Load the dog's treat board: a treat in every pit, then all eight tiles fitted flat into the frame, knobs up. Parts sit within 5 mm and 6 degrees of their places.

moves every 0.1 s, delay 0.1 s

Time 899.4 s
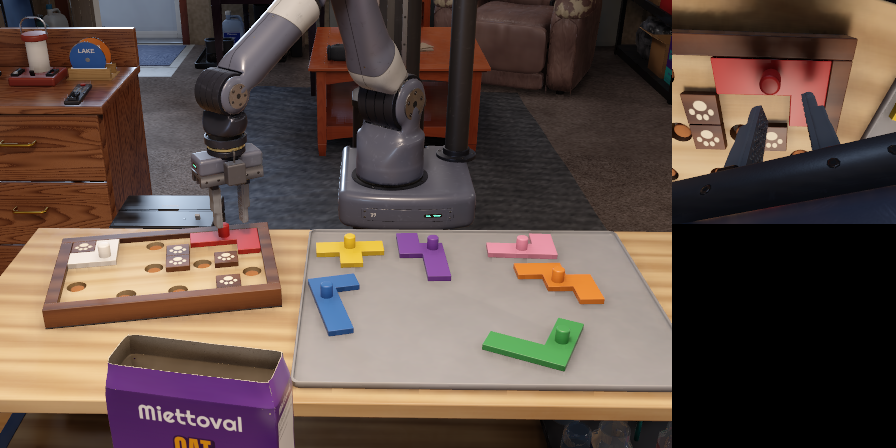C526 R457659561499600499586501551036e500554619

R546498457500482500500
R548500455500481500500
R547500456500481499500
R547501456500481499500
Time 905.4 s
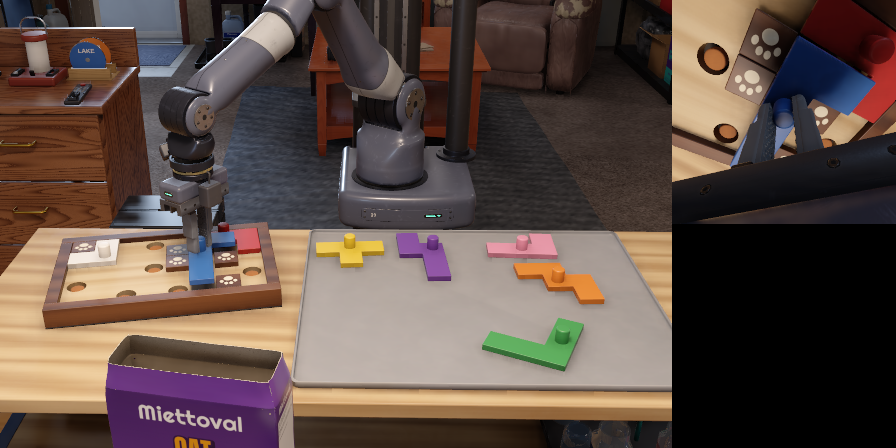C526 R442664548500600499557501582019e489565607

hold
R501500500
R501503500500501500500
R501504501
R501505501
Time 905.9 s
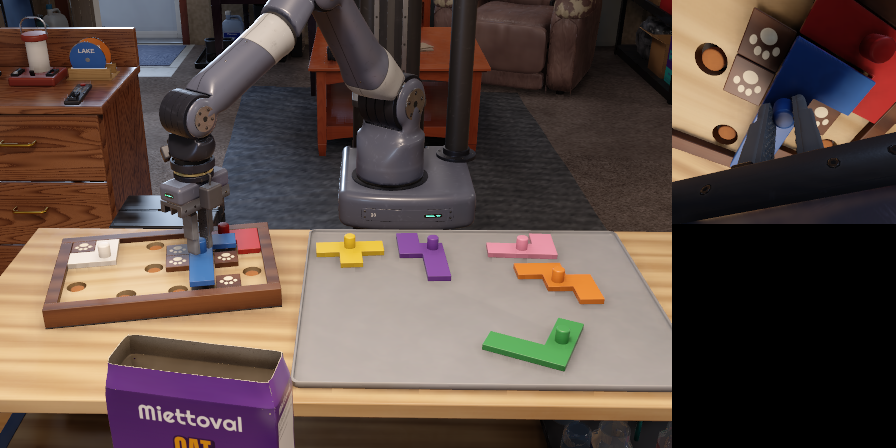C526 R442665548500600499558501581019e489565607

R501505501
R501505501
R501505501
R500504500
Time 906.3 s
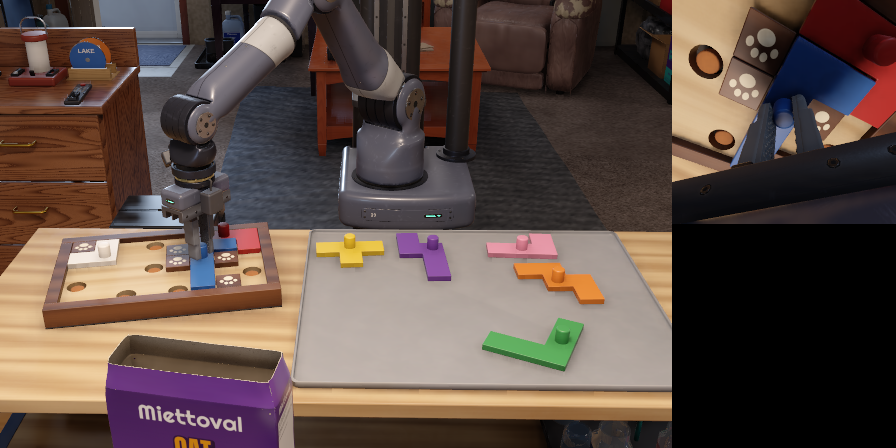C526 R442668548500600499558501581019e488566606

R500502500
hold
R501500501499500500500
hold
R500500501
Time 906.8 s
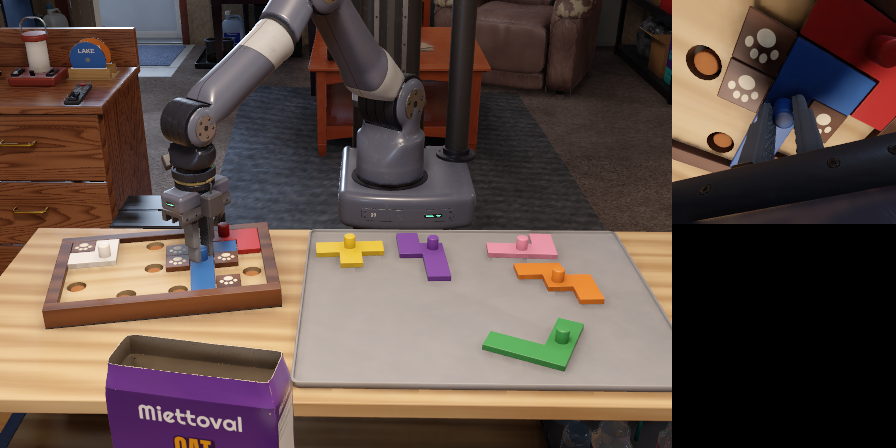C526 R442668548500600499558501582019e488566606

R500500501500500500510
R500500501500500500508
hold
hold
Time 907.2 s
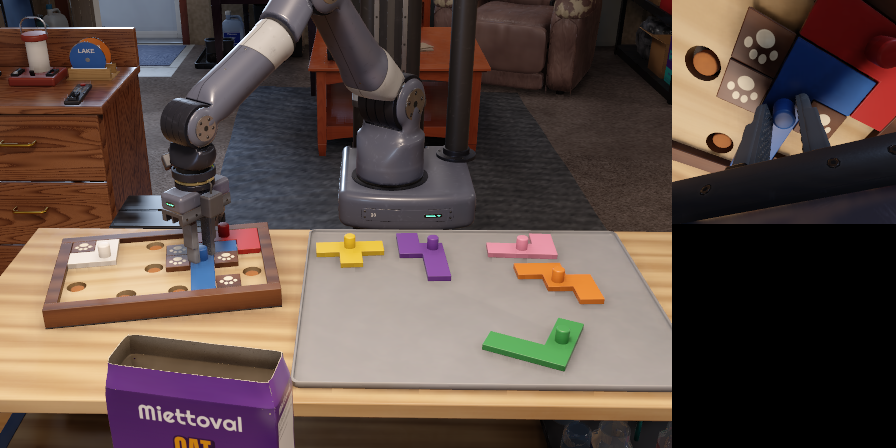C526 R442669548500600499558501582027e488566606

R500497500
R500489500
R506481498499499500509
R523478492500496501500
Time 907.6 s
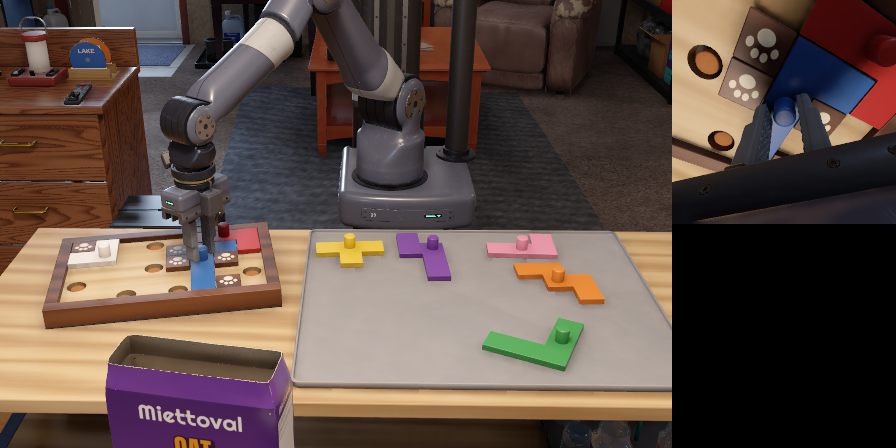C526 R442666548500600499558501582027e490565607

R540481486501490501500
R552489481501481501500
R557496478500473501500
R560499477500470501500
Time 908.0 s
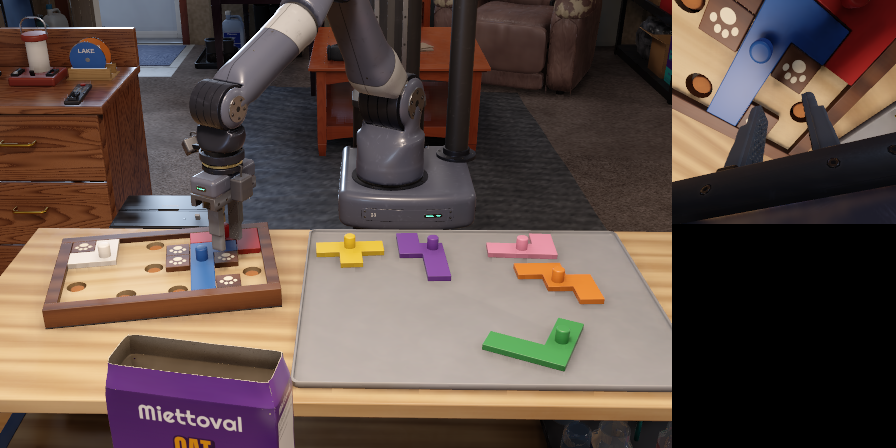C526 R460659541498600500539501592036e501560606

R560500477501469502500
R559500477500470502500
R560499477500470501500
R559499477500469501500
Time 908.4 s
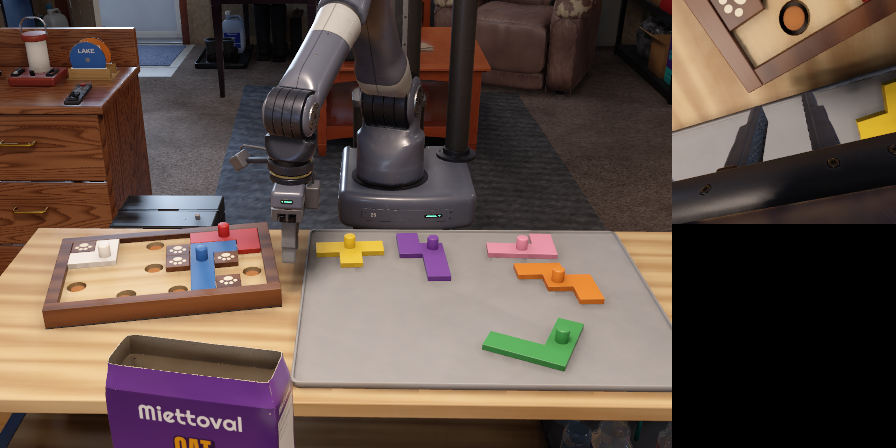C526 R487659530496600499494501600036e513560602

R559499476499469501500
R559499476499470501500
R559500477499470502500
R560500476499470501500
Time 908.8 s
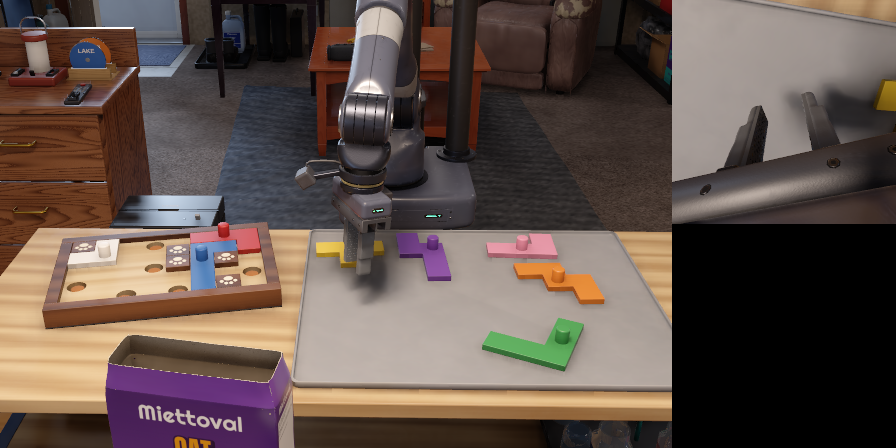C526 R513659520494600496450500586036e524562597

R560499476499470501500
R559499476498469501500
R559499477498470501500
R560499476498470500500
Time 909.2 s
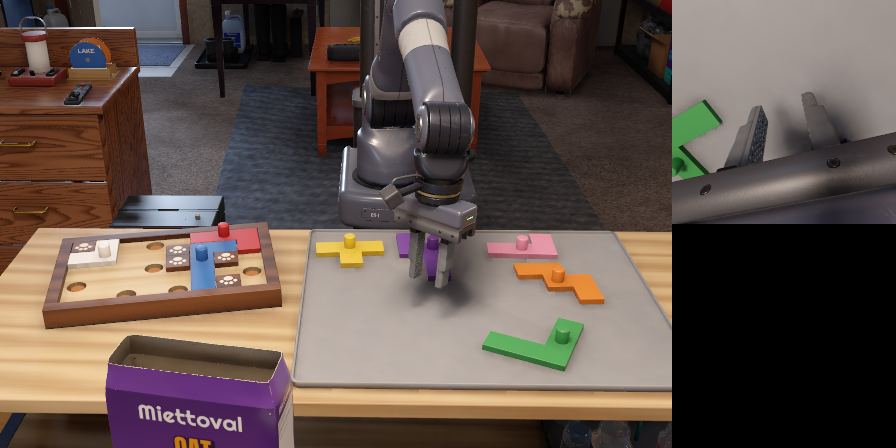C526 R539659509494599492416500554036e536568591

R559499476498470500500
R559500476498470500500
R556502478498472500500
R548506482498479499500
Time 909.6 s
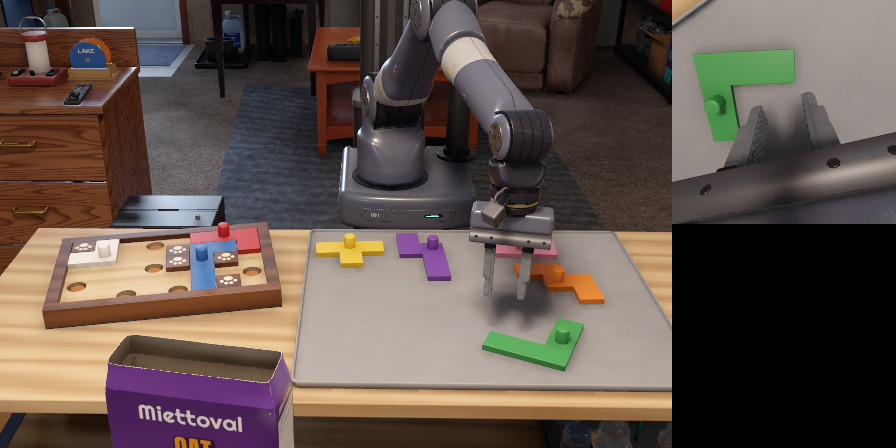C526 R566660499498599488401499512036e547579584

R536509486498486499500
R520510492499494500500
R509509497
R502505500
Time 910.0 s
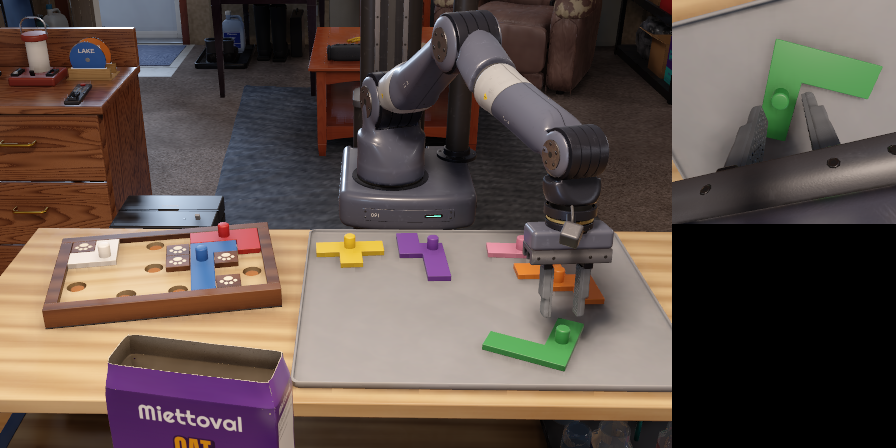C526 R580664493500599486400499494036e553587580

hold
hold
hold
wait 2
R498499501
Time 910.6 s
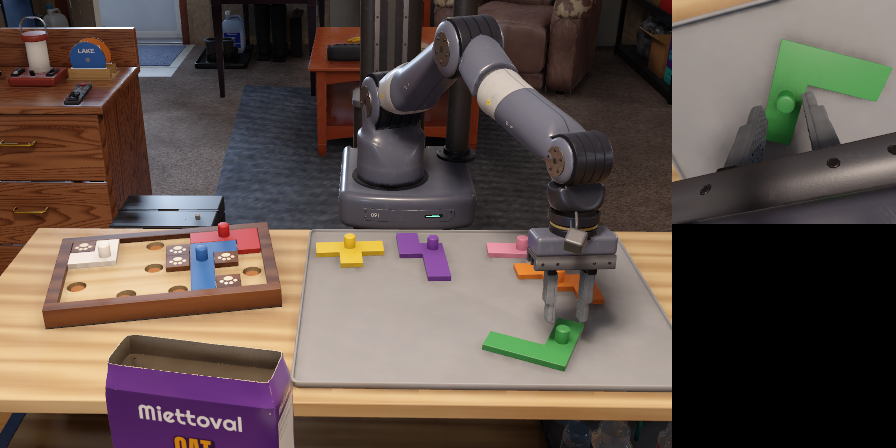C526 R580665493500599486400500495036e553587580

R497499501
hold
hold
R500507501
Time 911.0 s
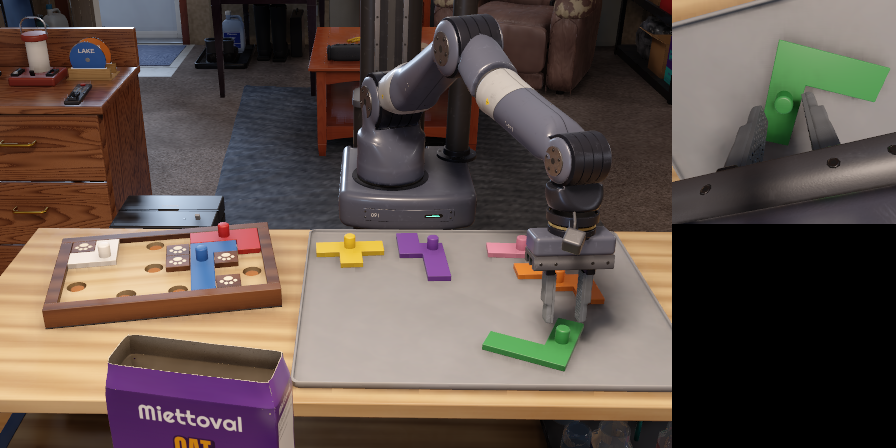C526 R579665493500599486400500495036e553587580

R500516502500499499500
R500519502
R499514501
R499508501
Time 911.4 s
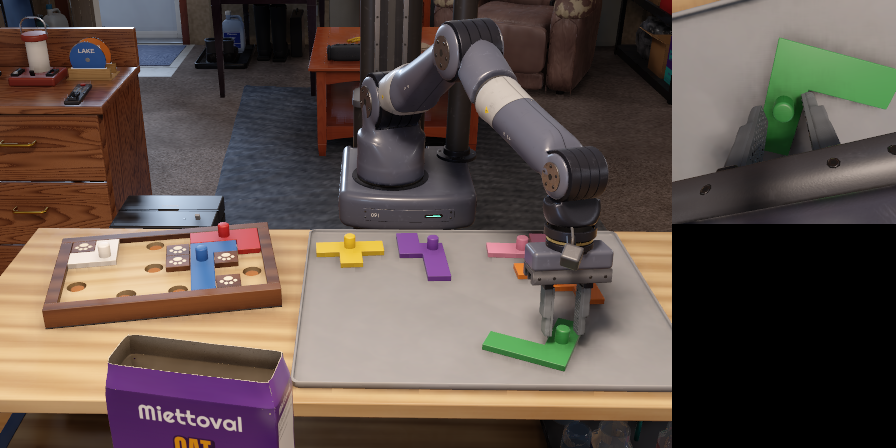C526 R580672493501599486400500494036e553589579

hold
hold
R500498500500500500464
hold
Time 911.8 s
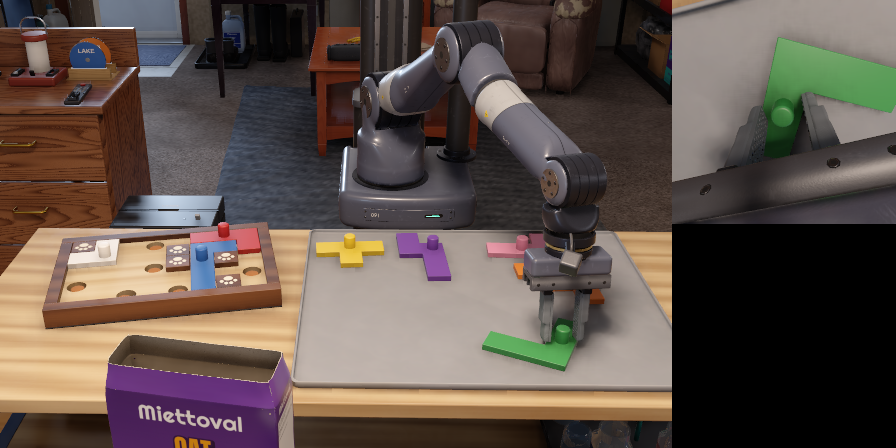C526 R580673493501599486400500494030e553590579

R499499501
hold
hold
hold
hold
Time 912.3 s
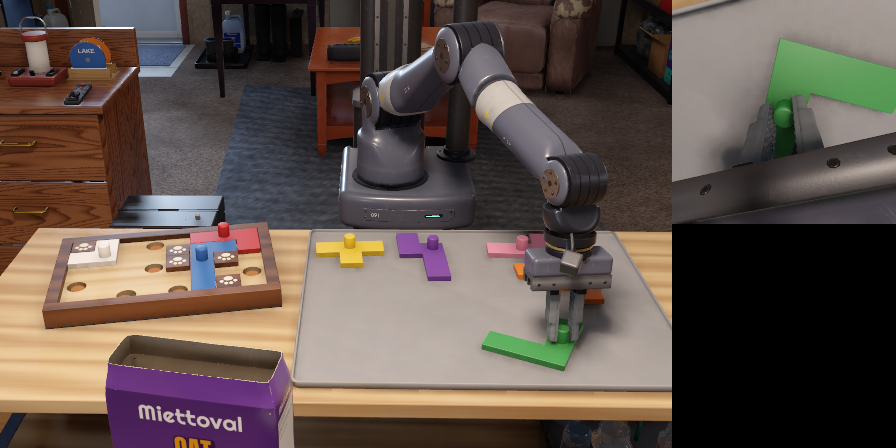C526 R580673493501599486400500494019e553590579

hold
R499491501
R498480502500501500500
R492464505500503500500
R482457509500507500500
R463466516500517500500
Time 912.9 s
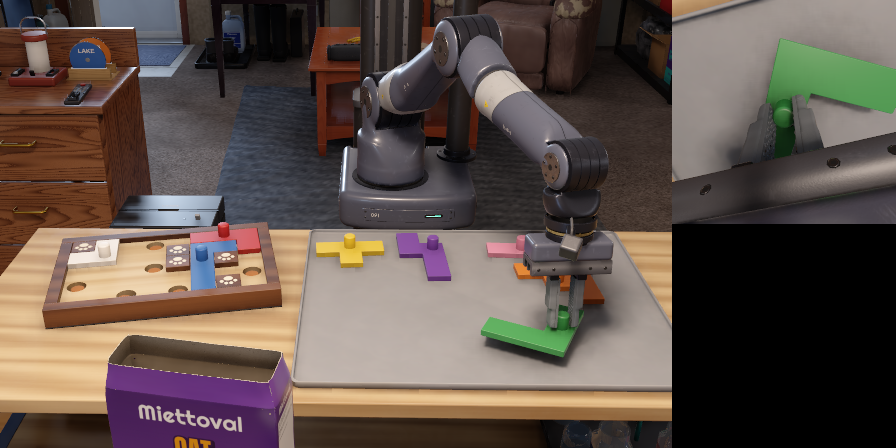C526 R578662494501599486400500497019e550583583

R447482522500528500500
R441494525500532500500
R440498527500534500500
R441499527500534500500
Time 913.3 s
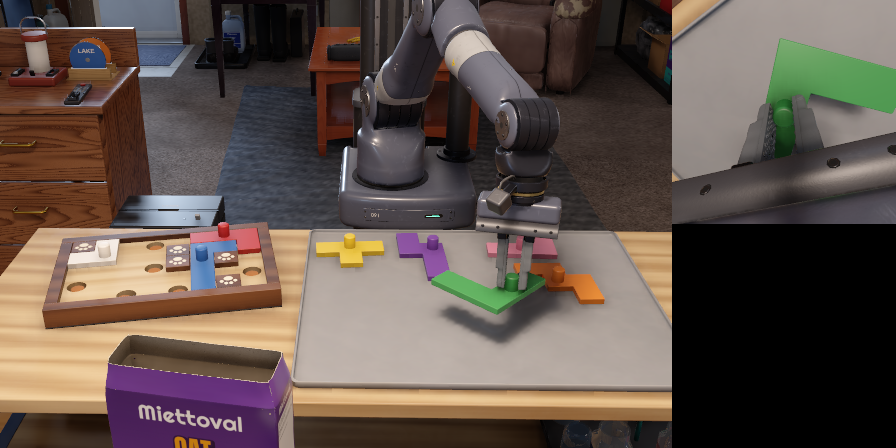C526 R555655504496599487407501538019e540568592

R439499527500535501500
R440499527501534501500
R440499527500534500500
R440499527500534500500
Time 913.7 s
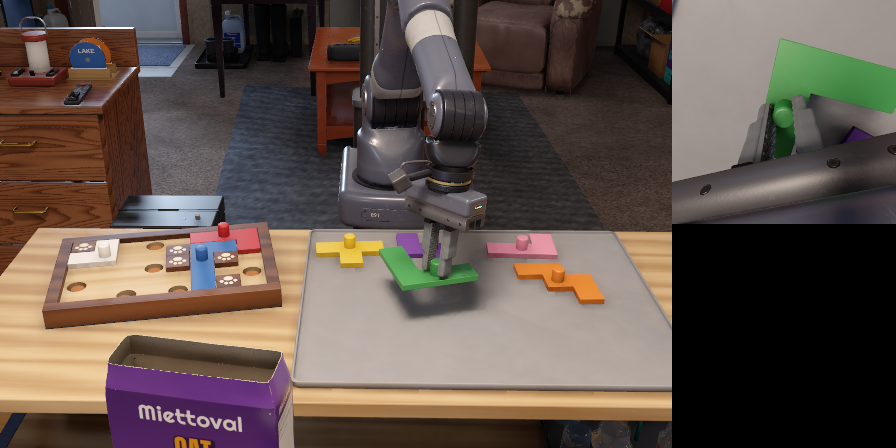C526 R529655515490599491439501579019e529561599

R442499527500534500500
R441499527501534501500
R441499527500534501500
R442499526500534500500
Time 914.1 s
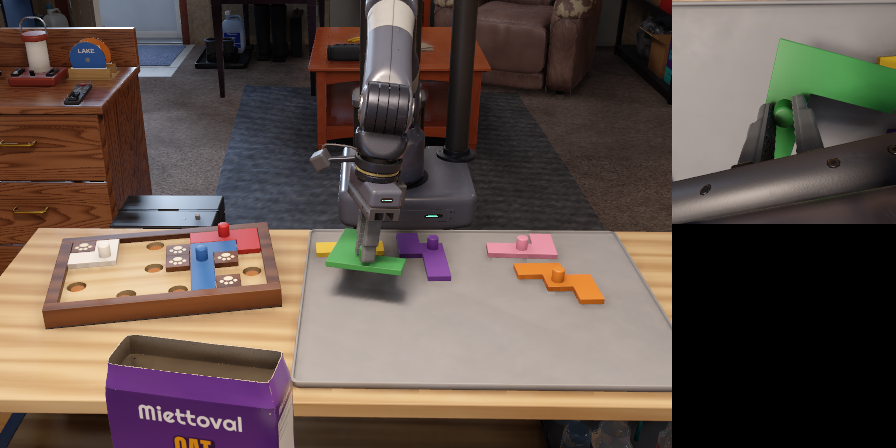C526 R503655526487599497486501599019e519558604

R442499527500534500500
R443499526500533500500
R443499526500533501500
R444499526501534501500
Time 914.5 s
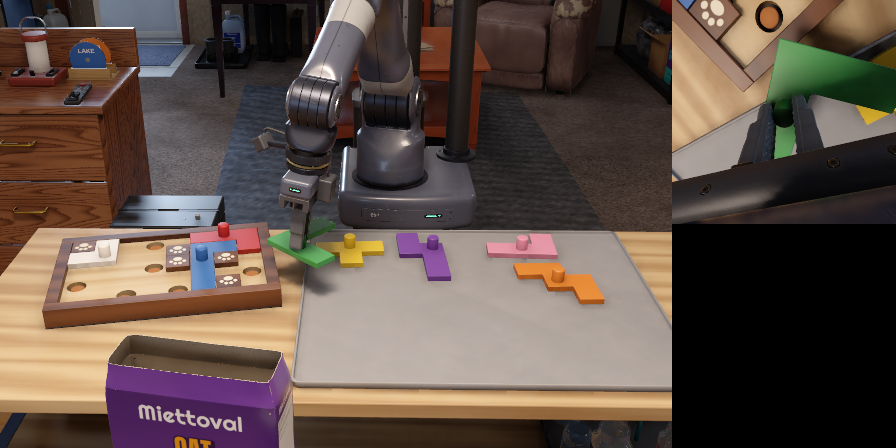C526 R477655537488599504537501593019e509557607

R444499526501533500500
R450499522500525500500
R460499518500517501500
R474499513500509501500
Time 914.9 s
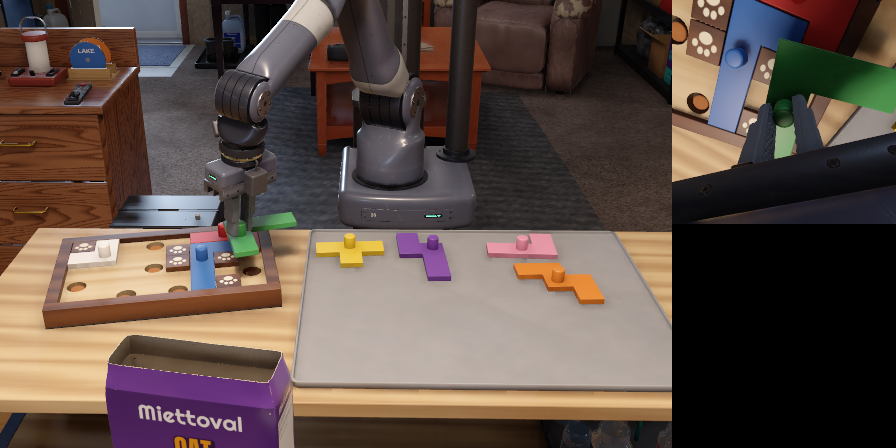C526 R454655548491599509573501569019e498560608

R484499508
R493499504
hold
hold
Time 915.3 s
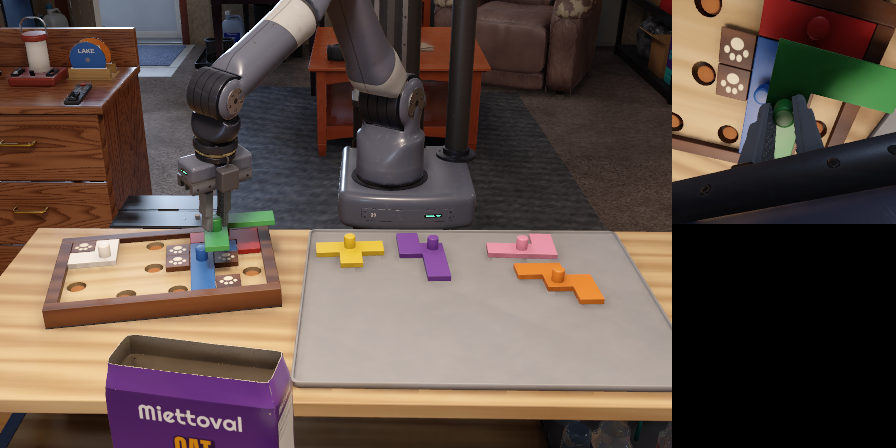C526 R448655551491599510576501565019e496560609

hold
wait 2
R502500500
hold
hold
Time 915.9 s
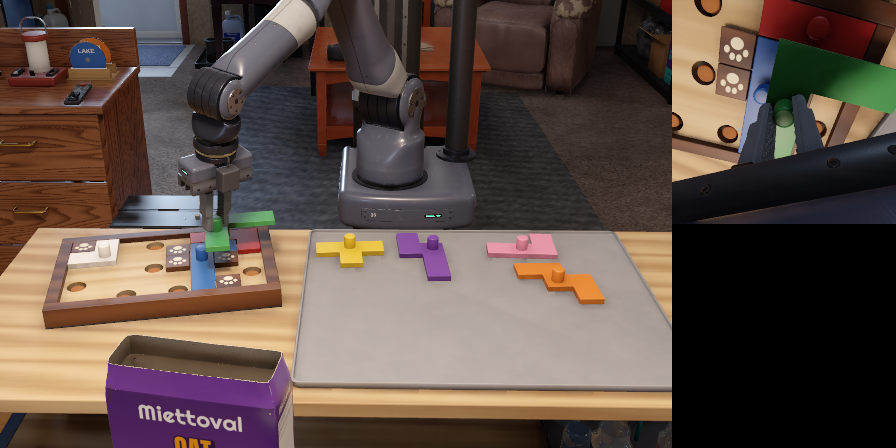C526 R448655550490599510576501565019e497560609

hold
B500496500
B499485500
B499470501
B498457501
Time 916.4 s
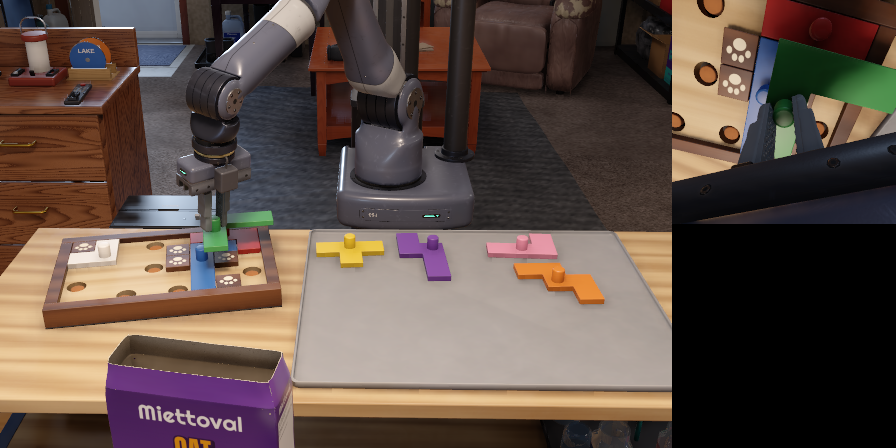C526 R445655551490599510576501565019e491560609

B498447501
B497445501
B497449501
B498458501
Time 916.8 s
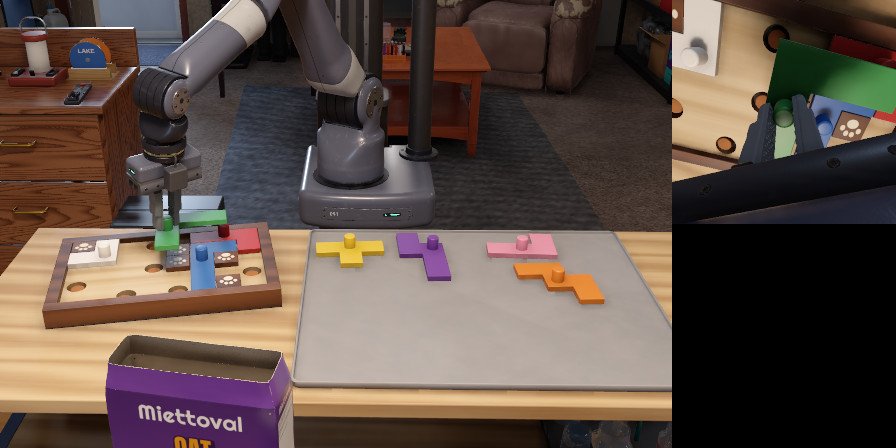C526 R422656552491599510576501565019e467560611

B499470500
B499485500
hold
hold
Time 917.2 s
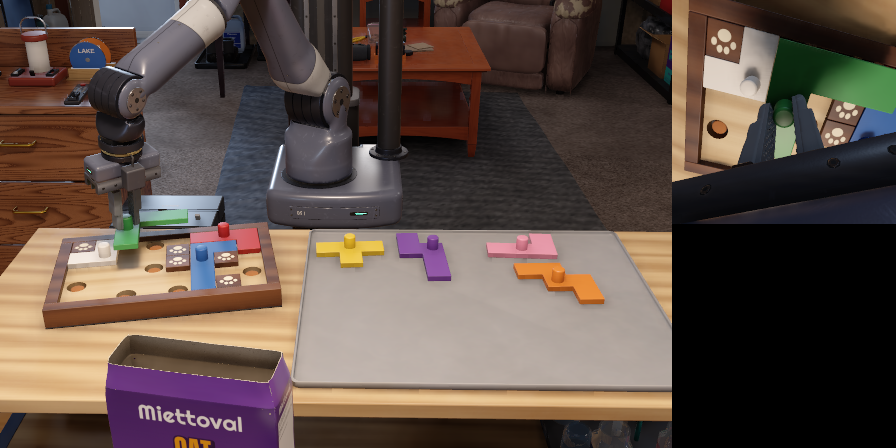C526 R411656553491599510576501565019e459560612

hold
hold
hold
hold
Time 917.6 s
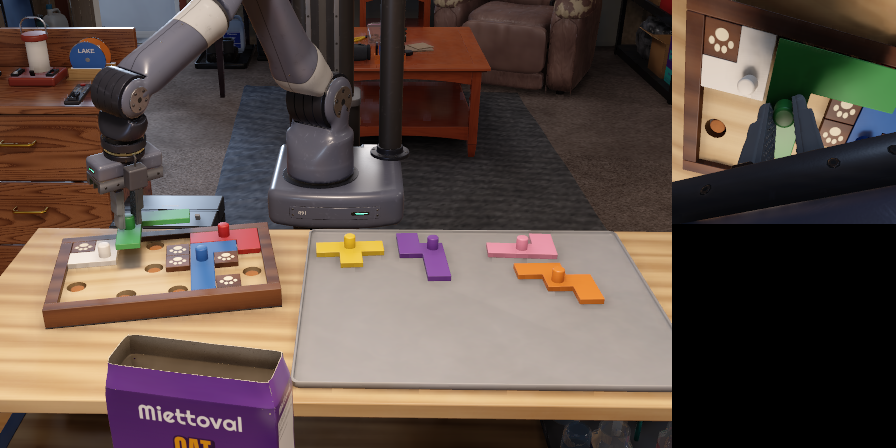C526 R411655553490599509576501565019e460560612

R499503500
R497508500
R497514500
R498517501
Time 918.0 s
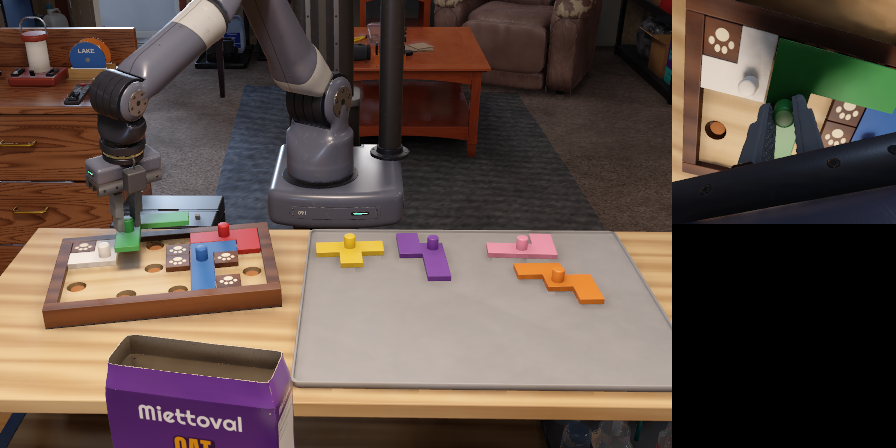C526 R411658553491599510576501565019e458562610

R499515501500501500500
R500509501
R501504501
hold
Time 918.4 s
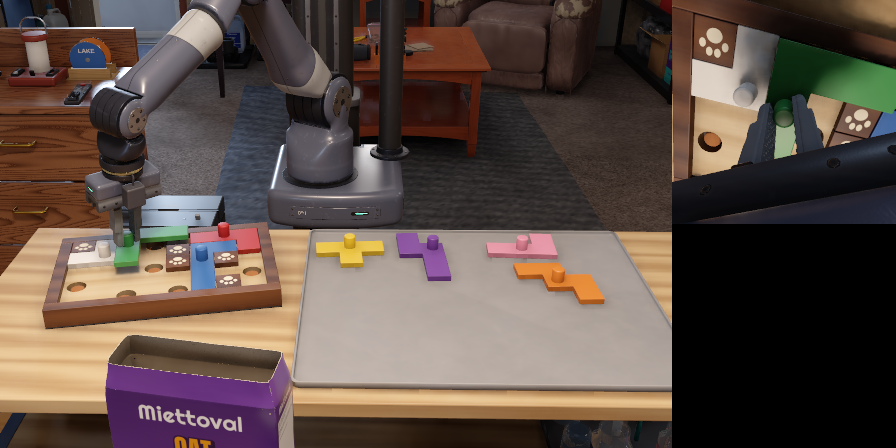C526 R410664553491599510576501565019e457563609

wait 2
R500499500
R500501500500499500500
R500503501
R500504501
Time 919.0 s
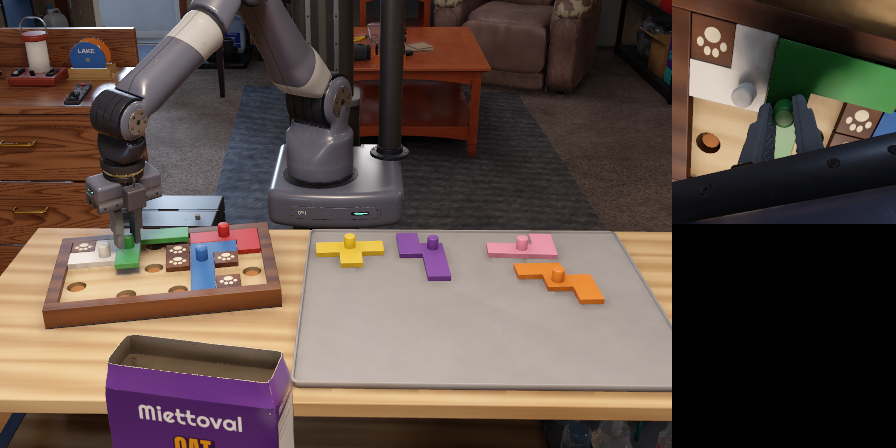C526 R410665553491599510576501565019e457564609

R500504501
R500505501
R499505502
R499504502
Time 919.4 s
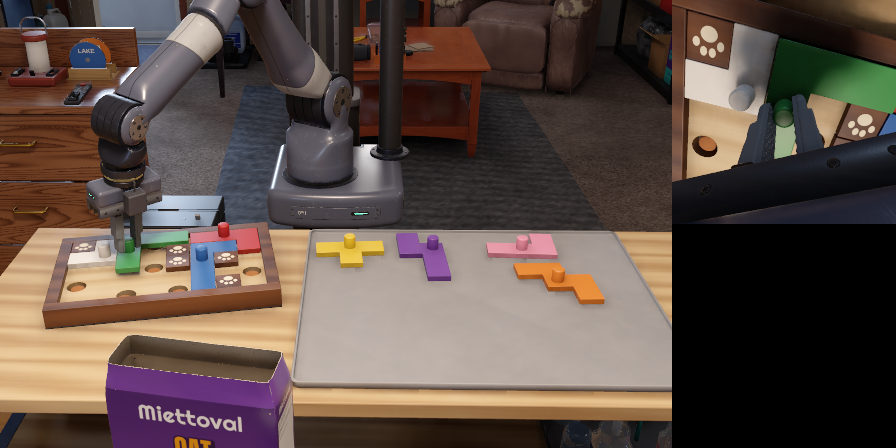C526 R410667553491599510576501565019e456564608

R500502501
hold
hold
R500500501499501500510
R500500501499501500508
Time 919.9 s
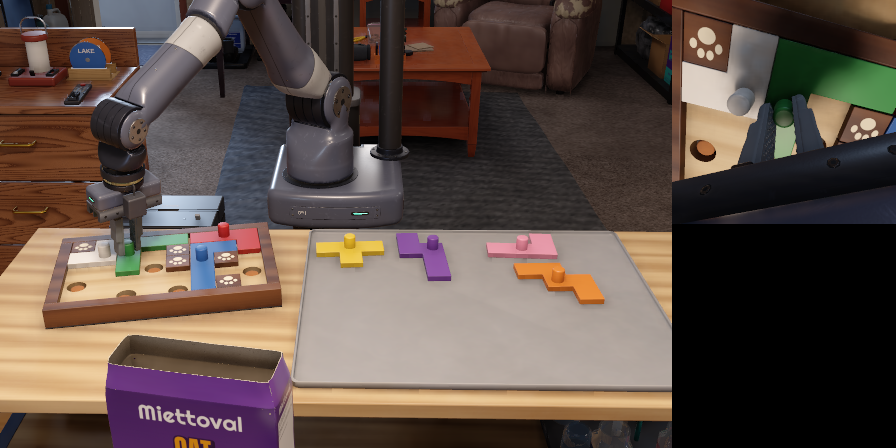C526 R410668553491599510576501565019e456564608

R500500501500500500500
hold
R501497501
R501490501
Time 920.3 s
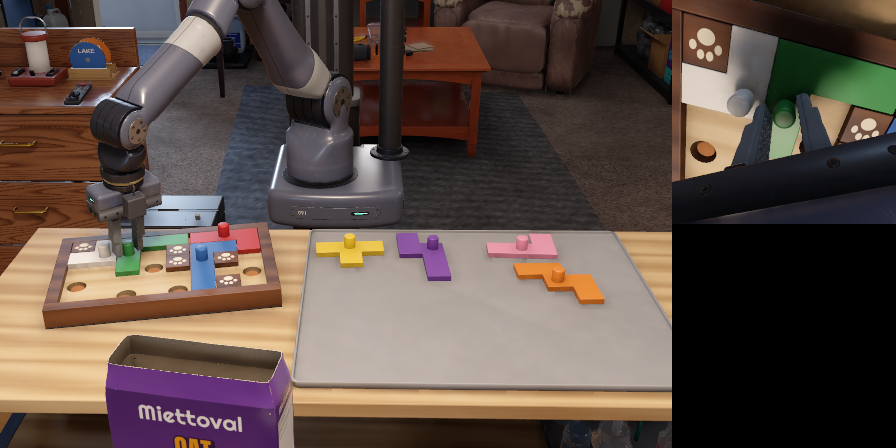C526 R410668553491599510576501565027e456564608

R505483501500500500509
R522480503500499500500
R540482504499498500500
R555489505499495499500
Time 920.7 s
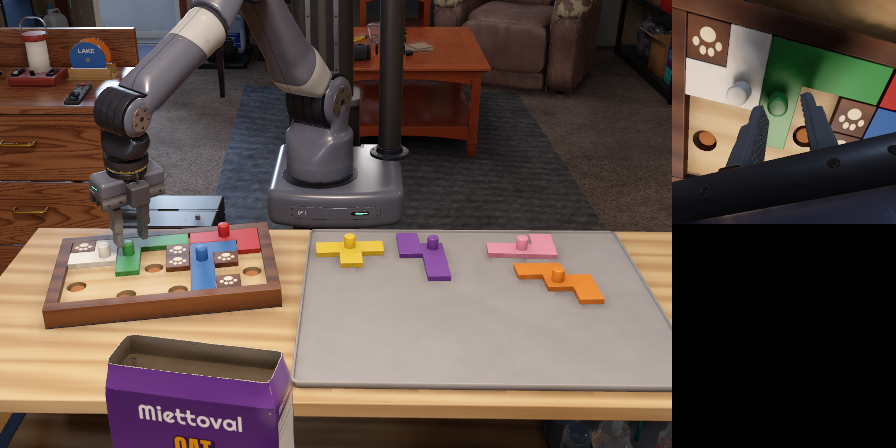C526 R416661554491599509575501566036e463559612

R561496506499492499500
R563500507499491498500
R564500507499492498500
R563500506499492498500
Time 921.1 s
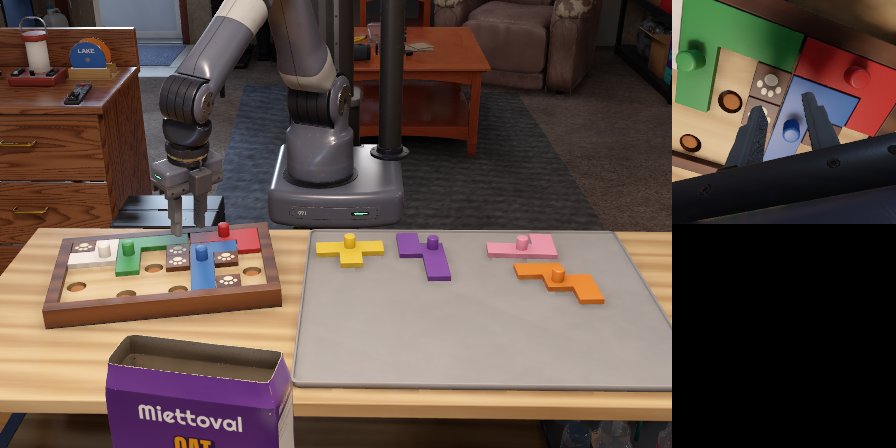C526 R443659556491599506568501574036e475552619

R563500506499491498500
R563500506499491497500
R562500506499491497500
R562499506499491497500
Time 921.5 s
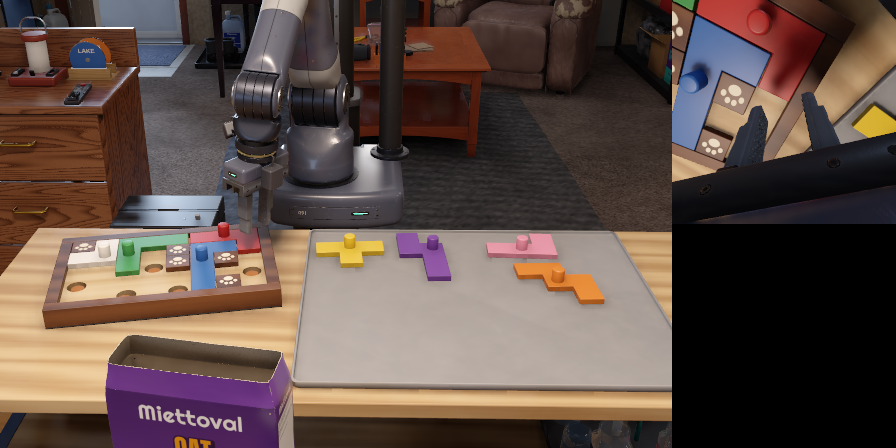C526 R471659559493600504557501582036e486548624

R563499506499492497500
R563500506499492497500
R562500505499491498500
R563499505499491498500
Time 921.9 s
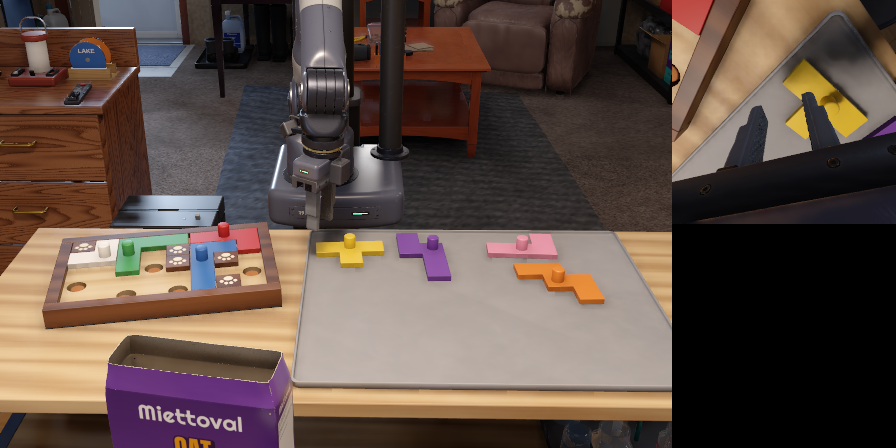C526 R498659561496600502546500589036e494547627

R562500505499492497500
R563501505499491497500
R559502505500492497500
R551506504500494497500
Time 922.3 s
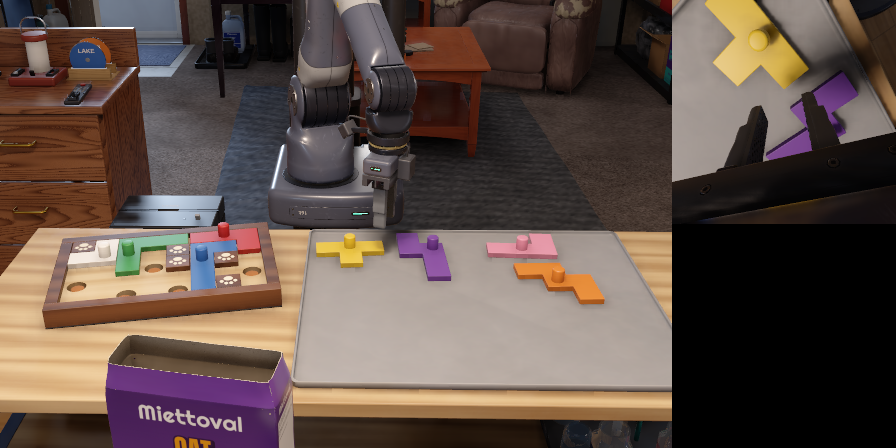C526 R526660564498600500534501594036e503549626

R539510503500496498500
R523512501
R510510500
hold
